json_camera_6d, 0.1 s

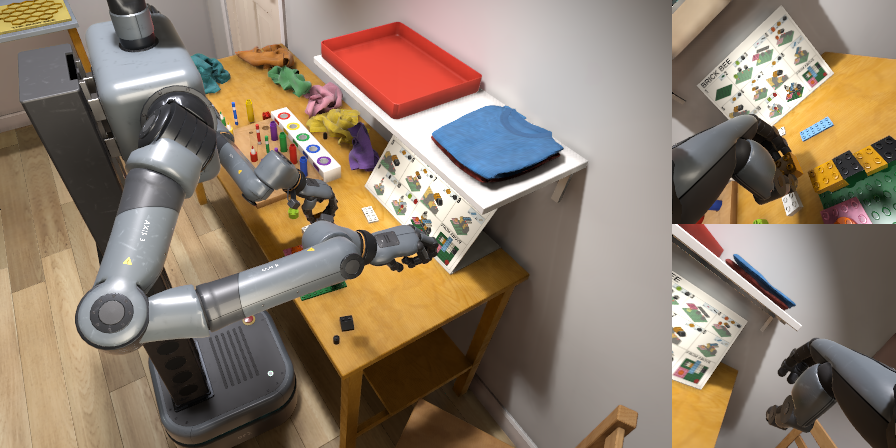R 153 70 969, 44 50 74, 85 -49 -17, 44, tips 17 16 124, 26 77 125, 6 77 125, -13 40 67. L -44 -20 1285, -1 69 72, -88 34 -34, 26, tips 16 -27 123, 26 -69 124, 6 -69 124, -14 -43 56. Base. Camera 1045, 1 -69 -72
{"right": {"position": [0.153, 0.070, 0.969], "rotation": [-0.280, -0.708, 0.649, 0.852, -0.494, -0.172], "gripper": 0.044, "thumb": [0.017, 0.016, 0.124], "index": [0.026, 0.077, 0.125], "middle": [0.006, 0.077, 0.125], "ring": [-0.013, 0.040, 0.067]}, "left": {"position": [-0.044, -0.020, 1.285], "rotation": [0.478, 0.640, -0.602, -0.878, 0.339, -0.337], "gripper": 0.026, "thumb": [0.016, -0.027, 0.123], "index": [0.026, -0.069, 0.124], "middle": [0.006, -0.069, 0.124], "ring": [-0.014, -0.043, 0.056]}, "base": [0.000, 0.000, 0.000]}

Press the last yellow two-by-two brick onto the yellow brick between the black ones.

{"right": {"position": [0.153, 0.070, 0.969], "rotation": [-0.280, -0.708, 0.648, 0.852, -0.495, -0.172], "gripper": 0.045, "thumb": [0.017, 0.016, 0.124], "index": [0.027, 0.077, 0.125], "middle": [0.006, 0.077, 0.125], "ring": [-0.013, 0.041, 0.066]}, "left": {"position": [-0.031, 0.024, 1.255], "rotation": [0.423, 0.652, -0.629, -0.906, 0.302, -0.297], "gripper": 0.011, "thumb": [0.018, -0.049, 0.116], "index": [0.025, -0.058, 0.121], "middle": [0.006, -0.057, 0.120], "ring": [-0.013, -0.043, 0.056]}, "base": [0.000, 0.000, 0.000]}
